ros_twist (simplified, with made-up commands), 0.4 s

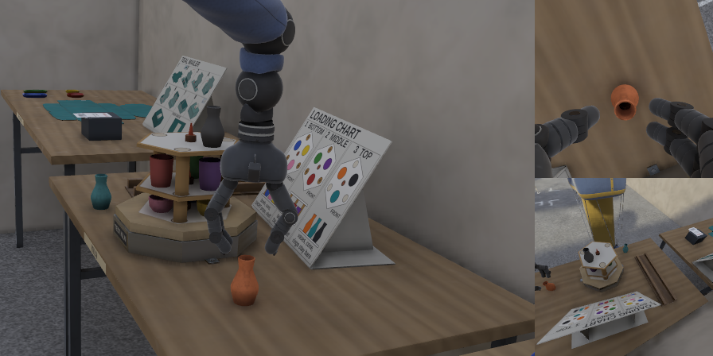R 619 -567 114, -1 0 -100, -88 47 0, 56, tips 0 -40 177, 15 39 178, -15 38 178. Base. Camera 151 -1544 507, 44 86 -25, 90 -44 7

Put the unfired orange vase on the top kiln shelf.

twist: {linear: {x: 0.002, y: -0.002, z: -0.070}, angular: {x: 0.00, y: 0.00, z: 0.00}}
gripper: {position: 0.019}
thumb: {thumb_x: 0.000, thumb_y: 0.035, thumb_z: 0.000}
index: {index_x: 0.000, index_y: -0.033, index_z: 0.000}
middle: {middle_x: 0.000, middle_y: -0.032, middle_z: 0.000}
cmd_vel: {linear: {x: 0.000, y: 0.000}, angular: {z: 0.000}}
